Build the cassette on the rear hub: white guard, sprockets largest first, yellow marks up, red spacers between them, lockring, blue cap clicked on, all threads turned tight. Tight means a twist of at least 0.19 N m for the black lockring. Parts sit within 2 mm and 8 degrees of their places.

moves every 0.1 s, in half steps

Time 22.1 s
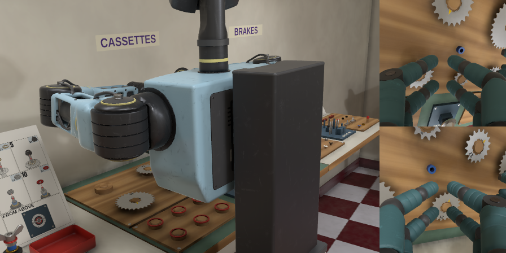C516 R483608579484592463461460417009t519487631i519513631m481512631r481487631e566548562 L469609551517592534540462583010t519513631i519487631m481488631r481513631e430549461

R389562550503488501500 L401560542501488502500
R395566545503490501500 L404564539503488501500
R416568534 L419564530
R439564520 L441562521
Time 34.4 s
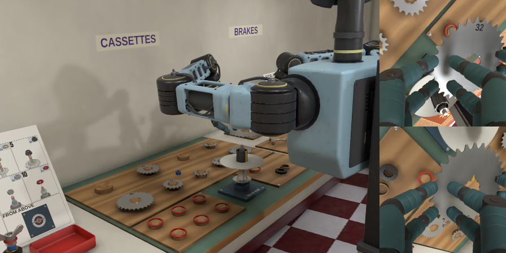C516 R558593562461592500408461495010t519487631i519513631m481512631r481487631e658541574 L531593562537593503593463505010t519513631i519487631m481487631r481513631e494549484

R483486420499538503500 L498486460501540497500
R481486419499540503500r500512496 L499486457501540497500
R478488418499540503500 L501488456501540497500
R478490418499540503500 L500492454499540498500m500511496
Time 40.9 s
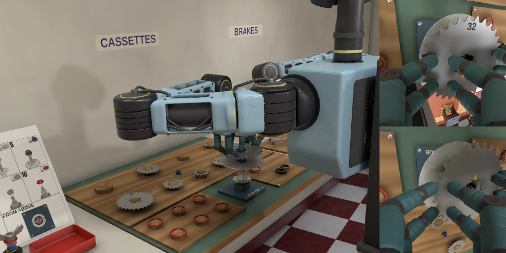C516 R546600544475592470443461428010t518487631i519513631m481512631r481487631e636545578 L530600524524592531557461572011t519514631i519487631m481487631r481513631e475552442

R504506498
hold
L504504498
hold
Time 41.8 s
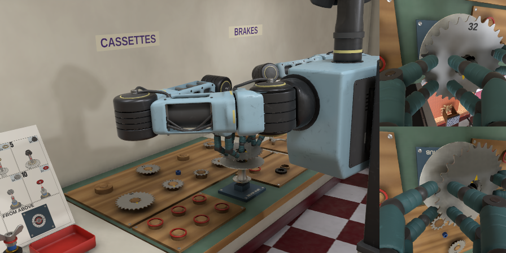C516 R546601544475592470443461428009t519487631i519513631m481513631r481487632e636545578 L530601524524592531557461572011t519514631i519487631m481487631r481513631e475552442

R504502498t499500500 L504500500
R504502500r500500499
Rm500501500
L504502500
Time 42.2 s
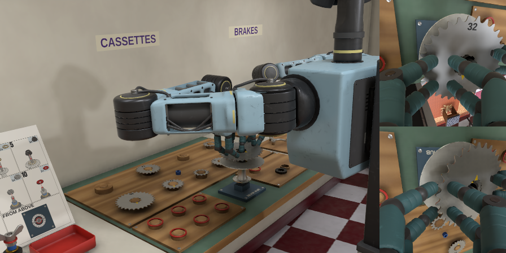C516 R546601544475592470443461428009t518487631i519513631m481513631r481487631e636545578 L530601525524592531557461572011t519514631i519487631m481487631r481513631e475552442

hold
hold
R504504498 L504504498
R504516498 L504516498
R504530498 L504530498
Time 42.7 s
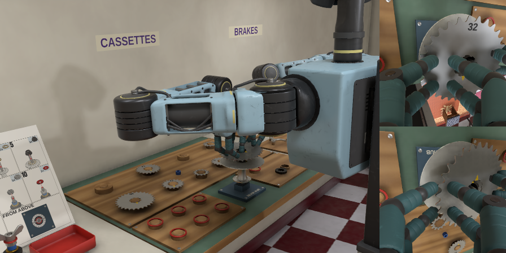C516 R546601544475592470443461428010t518487631i519513631m481514631r481487631e636545578 L530602525524592532558461572010t519514631i519488630m481488631r481513631e475552443

R504544498 L504542498e502516510
R504556500t500494500i500506500m500505500r500494500 L505550502t500506500i500492501m500491501r500506500e500514511
R504560500i500507501m500506501e478522501 L506546504i500487503m500487503e500514511
R501504506500500500500t501500500i500501502m500500501r500499500 L501500506500500500500i500482505m500482505e502504510
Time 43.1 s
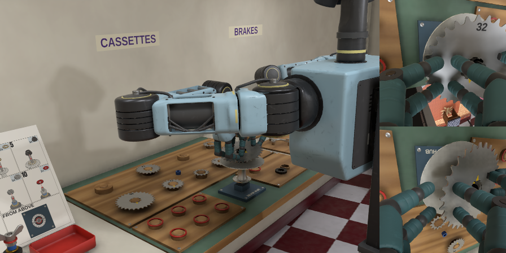C516 R547602545472591469444458429022t518482631i519521628m481523630r481482631e637547578 L530605524523592533558460571008t519517630i519493626m481494626r481515630e475553442

Rt500503500i500496503m500494501r500503500 Li500480506m500479506r500505501e502504510
Ri500493503m500489501 Li500478507m500477506r500505501
Ri500491502m500488500r500502500 Li500481504m500482504r500502500
Ri500491501m500488499 Li500486503m500487503
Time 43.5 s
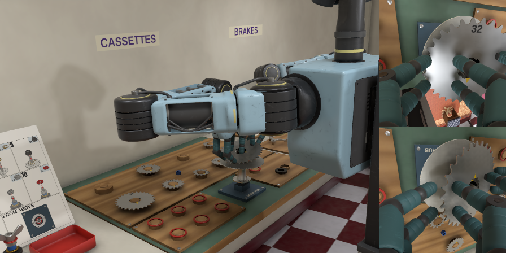C516 R546601545472591469444458428015t518486631i519518632m481519633r481486631e638545578 L530603524523592532558461572025t519519631i519478631m481473632r481520631e475553442

Ri500492500m500488498 Lm500495501r500499500
Ri500493499m500490497 Li500494502m500507499
R504504498i500496498m500497498 Li500507499m500510498
Li500511498
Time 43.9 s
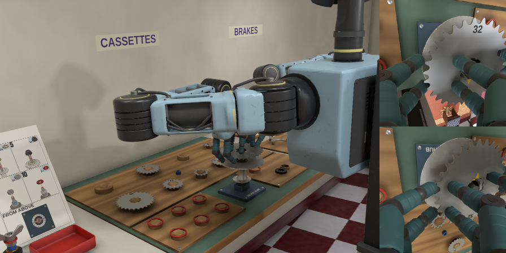C516 R546602545473591469444459428011t518486631i519513632m481510631r481486631e637545578 L529603525523592532558460572031t519519631i519472633m481476632r481520631e475553442

Rm500501499 Lm500506499
R504502498498502501500m500503500 L504500500496502502500i500506499m500506499
R506500498494504502500i500499499m500504501 L504496500493504503500t500499500i500504499m500505499r500498500
R509500501491506504500 L506492504492506506500t500496499i500509497m500508497r500492498
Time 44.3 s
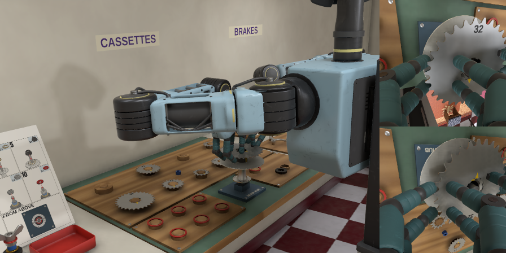C516 R546602545472591468443458430010t518485631i519511631m481513631r481486631e638545578 L529603524523593530559462572025t519519631i519478632m481478632r481520631e475553442

R512500502490506507500i500502500 L507490506490506507500t500493498i500513496m500513496r500487496
R512502503i500503500 L508492508492504506500i500511496m500511496r500489496
R512502503495502504500 L509496507t500496499m500508498r500492498
L509502505t500499500i500506498m500505498r500496499
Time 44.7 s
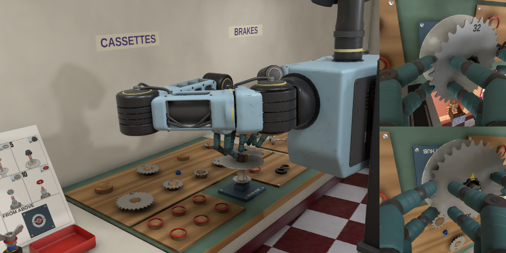C516 R547601546469588465443453433012t518486631i519514631m481514631r481486631e641547578 L530601526521594526561466572014t519515629i519484629m481483630r481513629e476551447

Lt500499500
Lt500501501i500501500m500501500r500501501
Li500500501m500500501r500502501
R504502500 Lt500502501
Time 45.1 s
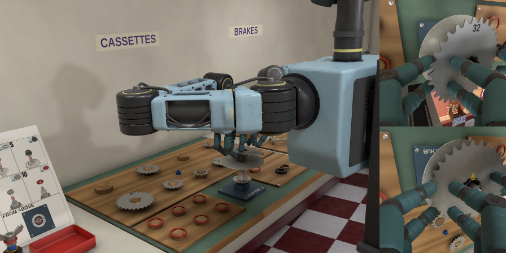C516 R547601546468588465443453433012t518486631i519514631m481514631r481486631e642547578 L530601526521594526561467572016t519515630i519483630m481482631r481514630e476551447

Li500499500m500500501r500503501
Lt500502501
L504502500m500499500
L502502499500500500500t500503501i500499501m500499500r500504501
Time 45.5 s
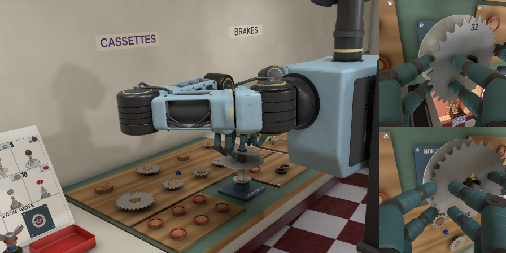C516 R547602546468588465443453433012t518486631i519514631m481514631r481486631e642547578 L530602526521594525561467572019t519517631i519482630m481481631r481516630e476551448

L501502497501500497500t500502500i500499501
L500506496506500493500
L500508496509500490500
L500512496512500488500
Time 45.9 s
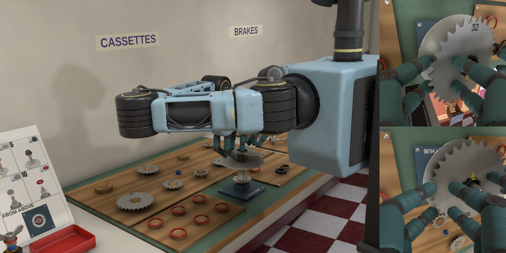C516 R547602546468588465443453433012t518486631i519514631m481514631r481486631e642547578 L530602526525593528560462571022t519519631i519481631m481481631r481519631e476552445

L498514496513500486500
L501516497513500486500
L501516497512500488500
L501512497509500492500
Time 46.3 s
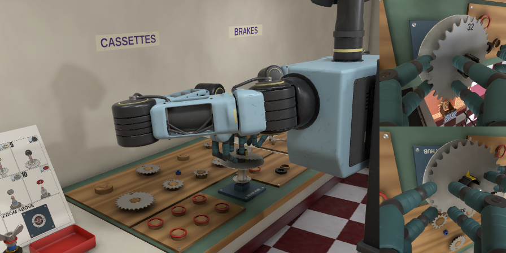C516 R547602546468588465443453433012t518486631i519514631m481514631r481486631e642547578 L530605526532588535557453567022t519519631i519481631m481480631r481519631e475555439

hold
L504504498
hold
hold
hold
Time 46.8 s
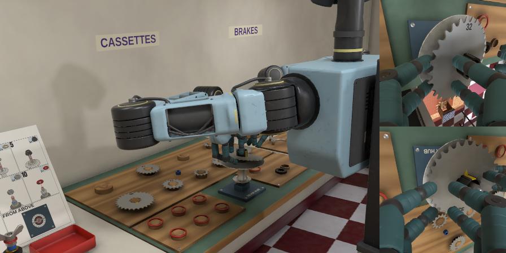C516 R547602546468588465443453433012t518486631i519514631m481514631r481486631e642547578 L530605526533587536556451567022t519519631i519481631m481480631r481519631e475556437

L504504498
L504508498
L503512497
L501514497
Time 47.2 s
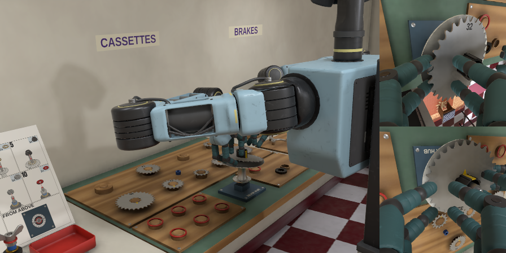C516 R547602546468588465443453433012t518486631i519514631m481514631r481486631e642547578 L530606525533587536556451567022t519519631i519481631m481480631r481519631e475556437

L499510494
L496506491
L495504489
L494504487m500501500
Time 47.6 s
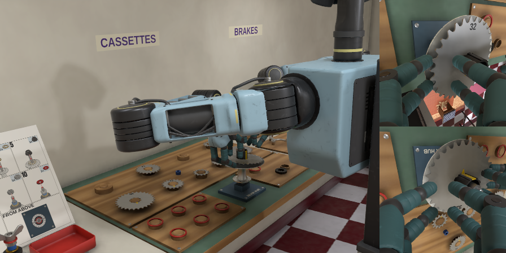C516 R547602546468588465443453433012t518486631i519514631m481514631r481486631e642547578 L529607524533587536556451567022t519519631i519481631m481480631r481519631e475557435

L495504489
L496504491
L496504491
L498504490
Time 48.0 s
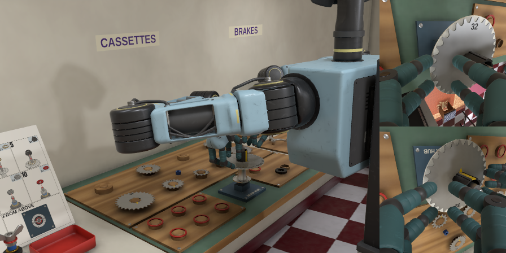C516 R547602546468588465443453433012t518486631i519514631m481514631r481486631e642547578 L527608523533587536556451567022t519519631i519481631m481481631r481519631e475557433

hold
hold
hold
hold
R514484507 L495482489t500502500i500498500m500497500r500502500
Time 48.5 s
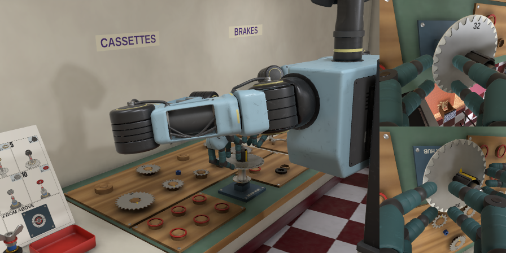C516 R547602546469588465443453433012t518486631i519514631m481514631r481486631e642547578 L527608522533587536556451567022t519519631i519481631m481481631r481519631e475557432

R529466516501500497500 L483462477
R557450526508500492500 L468442455492500508500t500502500r500502500
R583444532516500487500 L455434436484500513500m500499500
R606446533524500479500 L448432424475500522500
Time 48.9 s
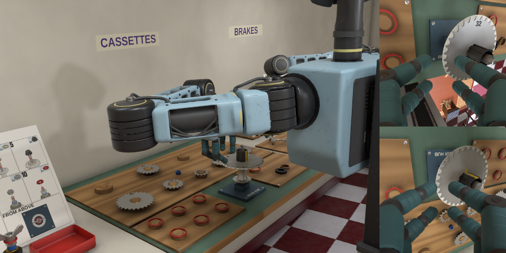C516 R557594551472591470441459431012t518486631i519514631m481514631r481486631e648544577 L521599515529590532558456569026t519521631i519479631m481479631r481521631e476553426

R618452537530500474500 L444436420470500526500
R622458537533500471500 L443442418465500530500
R622462537534500468500 L443448418463500531500
R624466536532500469500 L440450417463500531500e502470504
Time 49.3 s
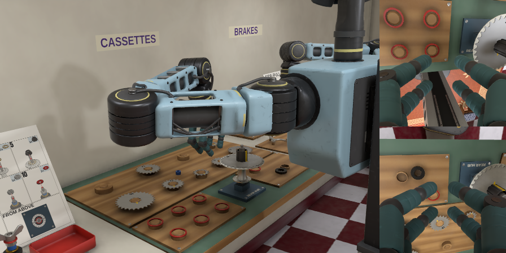C516 R576587557487598487436482426012t518486631i519514631m481514631r481486631e660541573 L511589501514598515563479575026t519521631i519479631m481479631r481521631e477548421

R622472535530500470500 L442456416465500530500
R606488529523500477500 L448472424472502525500
R583504521514500483500 L458490437481500517500
R551510513 L474500459489500509500
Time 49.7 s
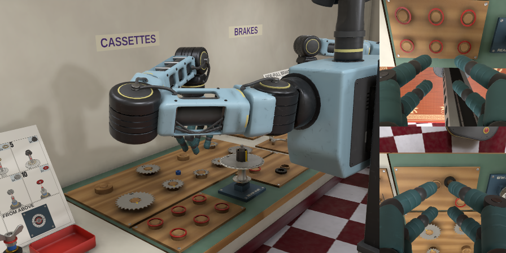C516 R593585562498600499434498425012t518486631i519514631m481514631r481486631e670541569 L502585490501600502565498576026t519521631i519479631m481479631r481521631e478545416

R527508506504500494500
hold
hold
hold
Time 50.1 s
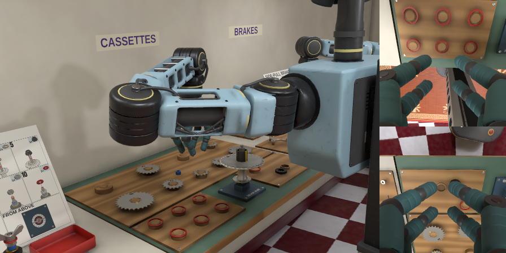C516 R594585563500600500434500425012t518486631i519514631m481514631r481486631e672542568 L500585488500600500564500576026t519521631i519479631m481479631r481521631e478545415

hold
B502502505
B509507519
B517513537
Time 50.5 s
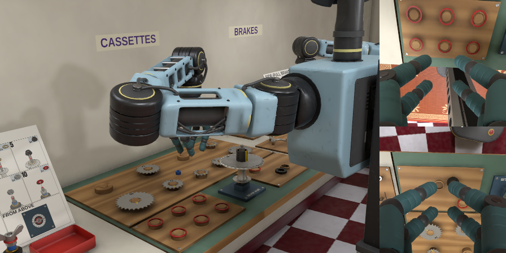C516 R590585563500600500437500422012t518486631i519514631m481514631r481486631e668542570 L498585485499600500562501579026t519521631i519479631m481479631r481521631e478545412

B522518550
B523519551
B519516542
B511509524
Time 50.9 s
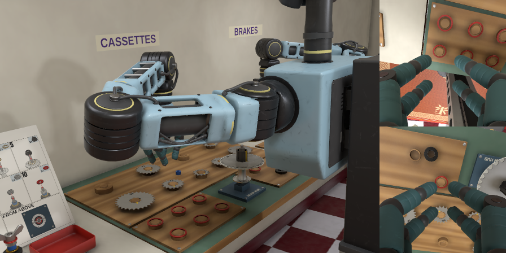C516 R561585562501600500448501415012t518486631i519514631m481514631r481486631e640542580 L481586473501600500551500586026t519521631i519479631m481479631r481521631e474545398

hold
hold
hold
hold
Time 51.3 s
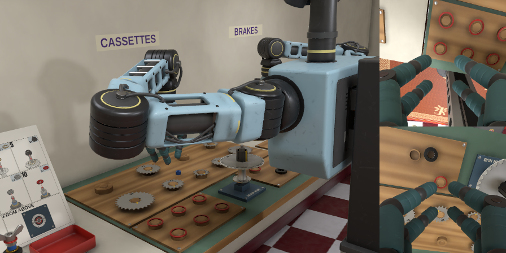C516 R564585562500600500448500414012t518486631i519514631m481514631r481486631e638542580 L484585473499600500550501586026t519521631i519479631m481479631r481521631e474545396

hold
hold
hold
hold
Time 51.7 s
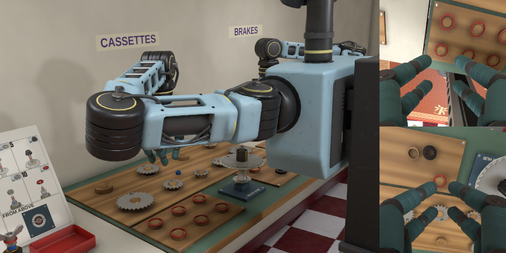C516 R563585562500600500448501414012t518486631i519514631m481514631r481486631e638542581 L483585473500600500550500586026t519521631i519479631m481479631r481521631e474545396

L506500498
hold
hold
hold
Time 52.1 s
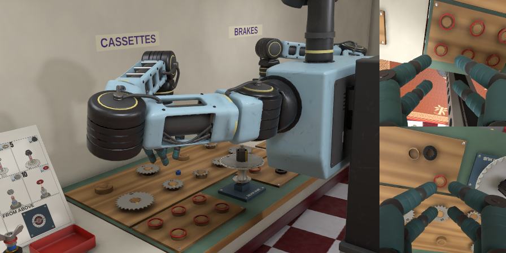C516 R563585562500600500448500414012t518486631i519514631m481514631r481486631e638542581 L483585473500600500550500586026t519521631i519479631m481479631r481521631e474545396

L506502498
L518502507500502500500
R504502498 L533508521500504500500
L551526539500506500500
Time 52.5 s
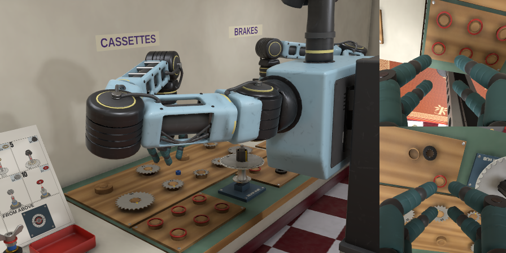C516 R563585562500600500448501414012t518486631i519514631m481514631r481486631e638542581 L486586475500600500551501586026t519521631i519479631m481479631r481521631e473545398

L568548552500508500500
L577566558500512500500
L582574559502512499500
L583578558502514499500
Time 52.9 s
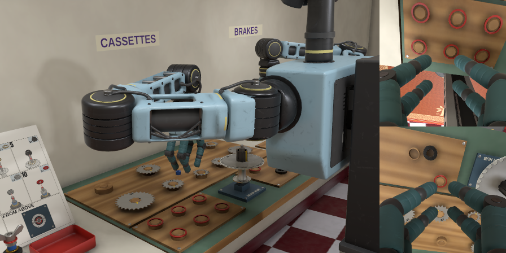C516 R563585563500600500448501414012t518486631i519514631m481514631r481486631e638542581 L498596484499600499557501582026t519521631i519479631m481479631r481521631e468547412

L583582558502514499500e479526613
L582584559502512499500
L579586558502512499500
L576588555502510499500
